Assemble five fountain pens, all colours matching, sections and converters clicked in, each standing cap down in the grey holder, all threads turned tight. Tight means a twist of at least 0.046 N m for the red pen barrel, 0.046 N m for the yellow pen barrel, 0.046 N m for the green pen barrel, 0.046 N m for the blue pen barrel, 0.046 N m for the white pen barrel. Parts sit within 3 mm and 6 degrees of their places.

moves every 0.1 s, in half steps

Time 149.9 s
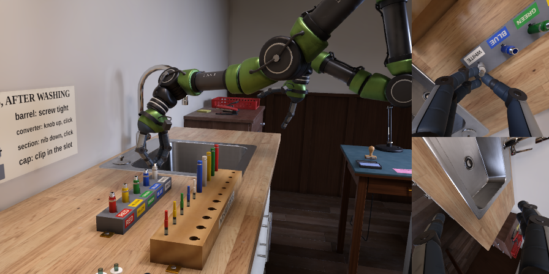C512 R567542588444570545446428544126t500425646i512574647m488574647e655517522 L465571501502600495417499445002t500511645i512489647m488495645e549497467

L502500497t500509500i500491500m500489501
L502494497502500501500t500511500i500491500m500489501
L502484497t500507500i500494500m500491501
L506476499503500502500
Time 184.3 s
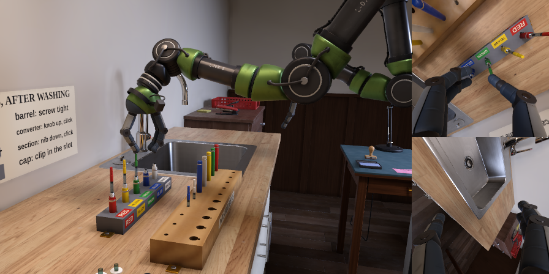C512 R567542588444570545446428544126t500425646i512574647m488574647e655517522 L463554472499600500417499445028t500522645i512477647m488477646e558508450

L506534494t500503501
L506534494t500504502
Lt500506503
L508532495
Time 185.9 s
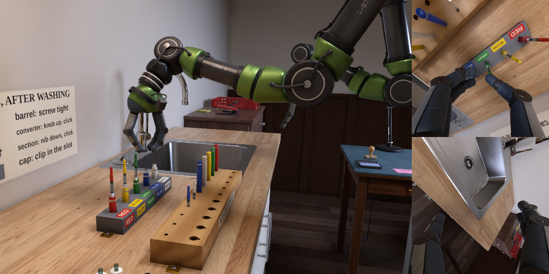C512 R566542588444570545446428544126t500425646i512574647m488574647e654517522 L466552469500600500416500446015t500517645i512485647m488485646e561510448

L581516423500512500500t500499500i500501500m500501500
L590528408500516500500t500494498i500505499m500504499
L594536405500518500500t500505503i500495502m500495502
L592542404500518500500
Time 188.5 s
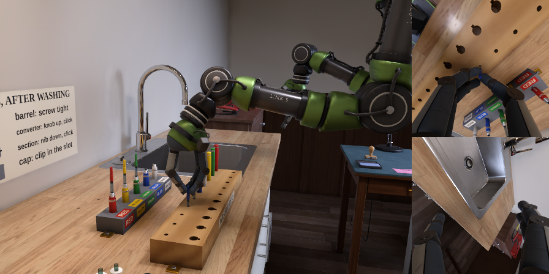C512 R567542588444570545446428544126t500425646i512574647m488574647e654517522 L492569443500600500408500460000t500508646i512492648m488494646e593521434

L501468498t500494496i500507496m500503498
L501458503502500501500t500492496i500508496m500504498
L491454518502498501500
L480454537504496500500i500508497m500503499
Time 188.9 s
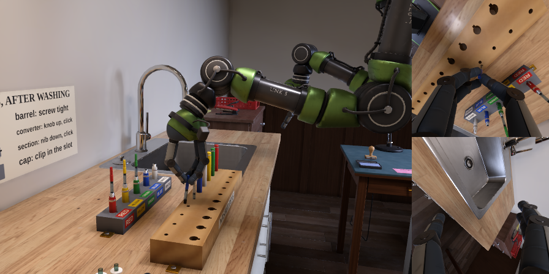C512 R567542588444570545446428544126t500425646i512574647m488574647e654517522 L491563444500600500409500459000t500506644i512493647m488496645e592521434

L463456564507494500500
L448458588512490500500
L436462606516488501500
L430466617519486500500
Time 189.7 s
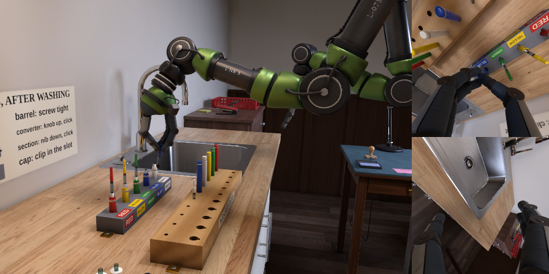C512 R567542588444570545446428544126t500425646i512574647m488574647e655517522 L471553477499599515415507448000t500506644i512492647m488496645e567514445

L468496555507494500500
L481502535
L491502518
hold
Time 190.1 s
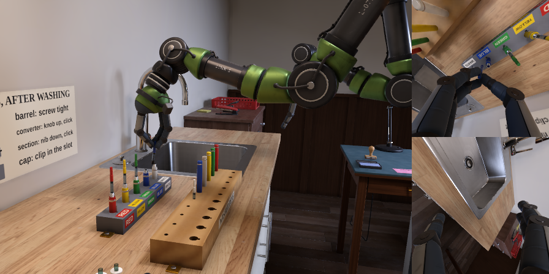C512 R567542588444570545446428544126t500425646i512574647m488574647e655517522 L468553483499598518416509447000t500506644i512492647m488496645e562511449

hold
Lt500495498i500509496
hold
hold
hold
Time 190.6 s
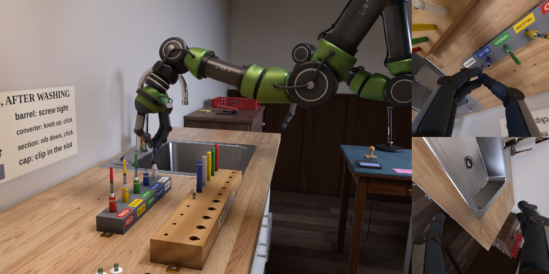C512 R567542588444570545446428544126t500425646i512574647m488574647e655517522 L468553483499598518416508447000t500506644i512493647m488496645e562510449

L495500497
L489500495
L480504495
L478510493
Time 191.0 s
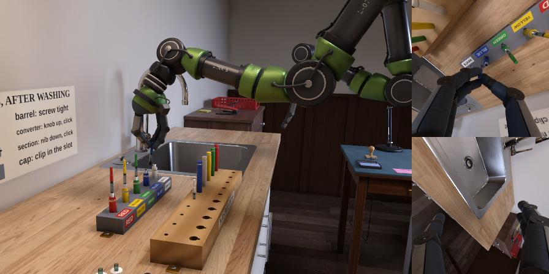C512 R567542588444570545446428544126t500425646i512574647m488574647e655517522 L465554483499598518416509447000t500506644i512493647m488496645e560510449

L480514495
L489514495
L497512498
L501510498
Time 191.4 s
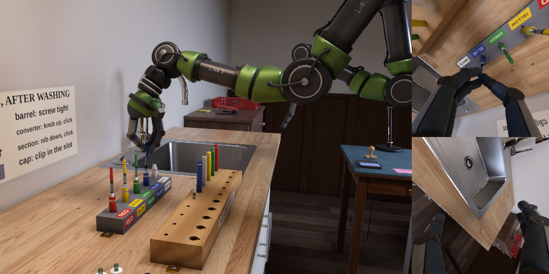C512 R567542588444570545446428544126t500425646i512574647m488574647e655517522 L463556482499598518416509447000t500506644i512493647m488496645e558509450

L501508498
L504506498
L504504498
L504504498498500499500
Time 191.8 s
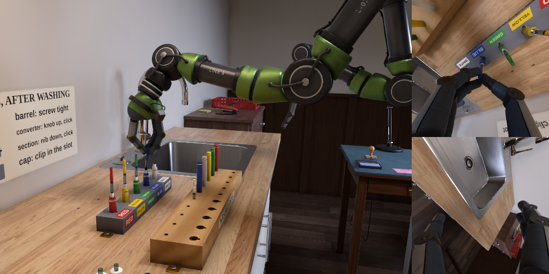C512 R567542588444570545446428544126t500425646i512574647m488574647e655517522 L463557482499598518416508447000t500506644i512493647m488496645e559509449

L498504503490500494500
L493502512480498487500
L488502519471498482500
L487502520469498481500
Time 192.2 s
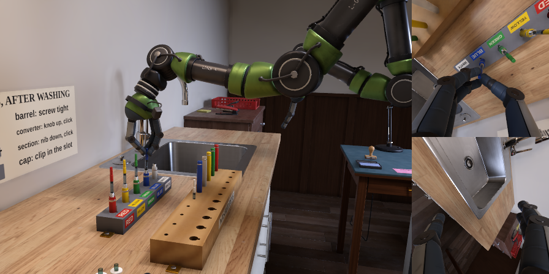C512 R567542588444570545446428544126t500425646i512574647m488574647e655517522 L462558484506600507417509445000t500506644i512493647m488496645e554505453

L493502515478500486500
L497498508488500493500
hold
Li500510495
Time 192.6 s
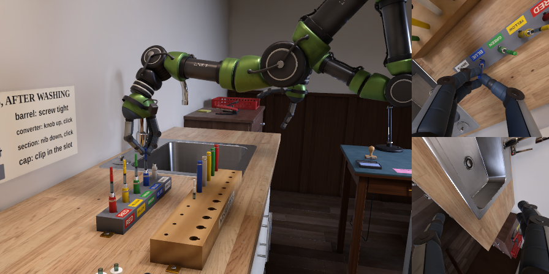C512 R567542588444570545446428544126t500425646i512574647m488574647e655517522 L461558485511599499417508445000t500506644i512493647m488496645e548500458

hold
hold
L501502498t500498499i500505498m500501499
Lt500499500i500500501m500499500
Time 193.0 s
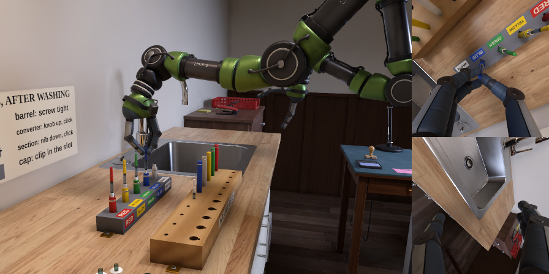C512 R567542588444570545446428544126t500425646i512574647m488574647e655517522 L461559485511599499417508445000t500507645i512493646m488496645e548500458

Lt500501500i500498500m500498500
Lt500503500i500497500m500497500
Lt500504500i500496499m500496500
L503496499t500509500i500492500m500491501
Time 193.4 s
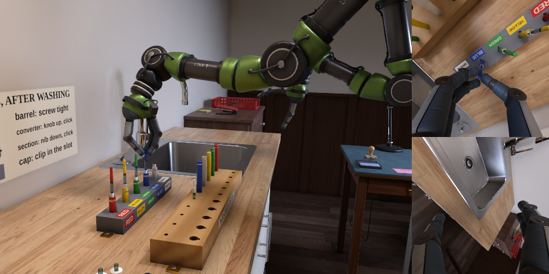C512 R567542588444570545446428544126t500425646i512574647m488574647e655517522 L461559485511599499417508445001t500510645i512489647m488493645e548500458

L503484499499500502500t500515501i500487500m500485502
L503470499500500504500m500486501
L509464501500500507500m500490501
L517464503501500510500
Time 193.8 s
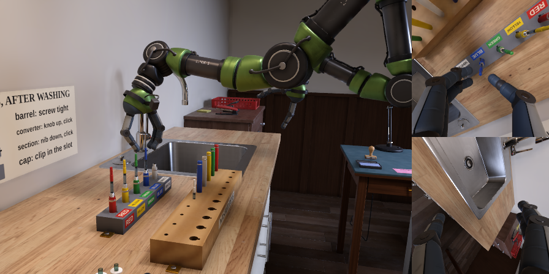C512 R567542588444570545446428544126t500425646i512574647m488574647e655517522 L462555485508600499417506445028t500523646i512478647m488479646e549501457

L528474508502500513500
L536484510502500513500
L534494509501500510500m500499500
L525498509500500507500
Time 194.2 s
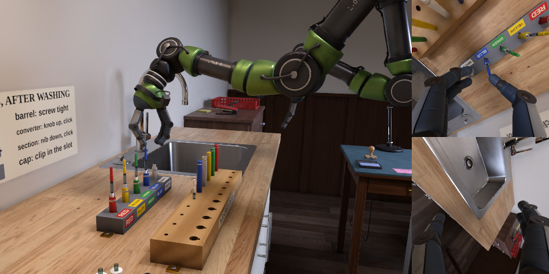C512 R567542588444570545446428544126t500425646i512574647m488574647e655517522 L466552487501600500417501445029t500524646i512477647m488478647e556505456

L514504504
L506508501
L504512498
L502512497
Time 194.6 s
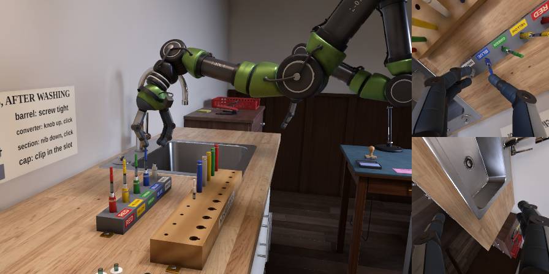C512 R567542588444570545446428544126t500425646i512574647m488574647e655517522 L467553487500600500417500445029t500523645i512477647m488477647e557506456

L505518496t500501500
L505524496
L506530494
L506536494501500498500t500503501
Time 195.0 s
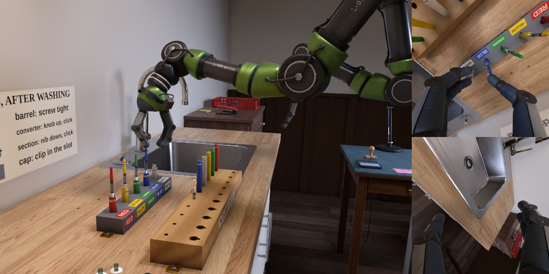C512 R567542588444570545446428544126t500425646i512574647m488574647e655517522 L467554487498600500417498445027t500521644i512477647m488477647e558507456

Lt500504502
Lt500506503
Lt500508504
hold
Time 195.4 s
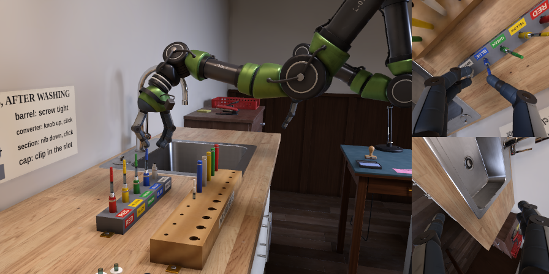C512 R568542588444570545446428544126t500425646i512574647m488574647e654517522 L467554487497600499417497445026t500520643i512477647m488477647e558507456

Lt500509505
Lt500510505
L508534495t500510505
Lt500510504
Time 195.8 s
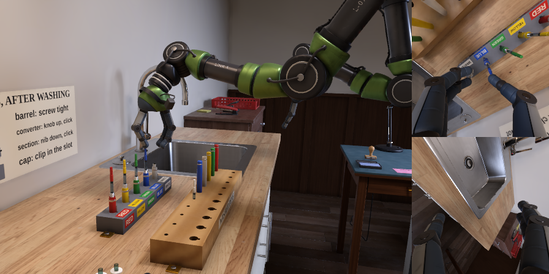C512 R568542588444570545446428544126t500425646i512574647m488574647e654517522 L467554487496600499417496445029t500523645i512477647m488477647e558507456

hold
L506534494t500499502i500505500m500505500
L506526494t500497501
L506514494t500496501i500505500m500505500
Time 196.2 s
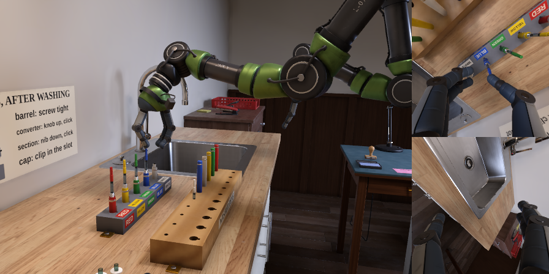C512 R568542588444570545446428544126t500425646i512574647m488574647e654517522 L467554487496600499417496445022t500519645i512481647m488481647e559507456

L506496494t500497501i500505500m500505500
L508476491503502492500t500498501i500504500m500504500
L518458483501506494500t500497499i500505499m500504499
L530444467501508498500t500483493i500514495m500514495
